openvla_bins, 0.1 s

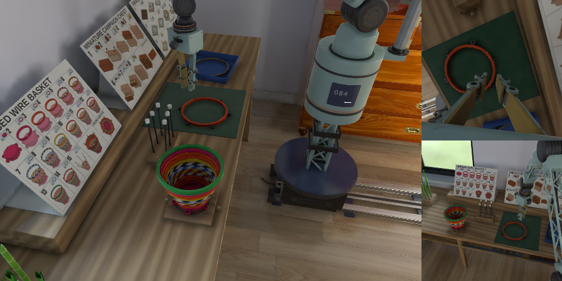R -98 -244 1404, 1 76 65, -75 -42 51, 27. Base. Camera 859, 0 -75 -66

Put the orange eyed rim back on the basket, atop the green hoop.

128 134 135 128 128 128 40 128 128 128
